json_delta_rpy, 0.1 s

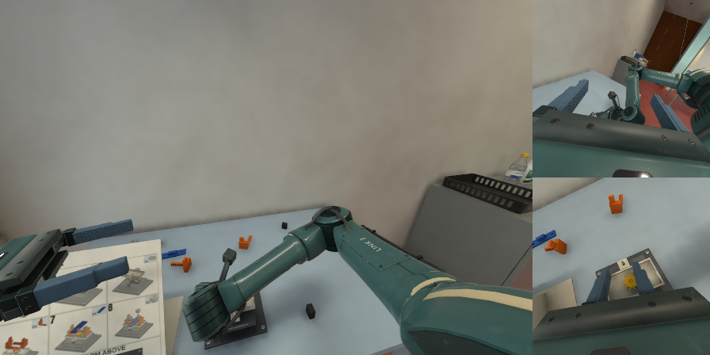R 452 -114 893, 63 -33 -71, -47 -88 0, 39. L 400 49 1164, 9 -99 -7, -99 -9 12, 110. Base. Camera 110 -44 1360, 81 -44 -39, -48 -88 0

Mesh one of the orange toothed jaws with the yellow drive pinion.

{"right": {"position": {"x": 15.0, "y": 5.0, "z": 0.6}, "rotation": {"roll": 0.1, "pitch": 0.1, "yaw": 4.0}, "grip": 0.38}}
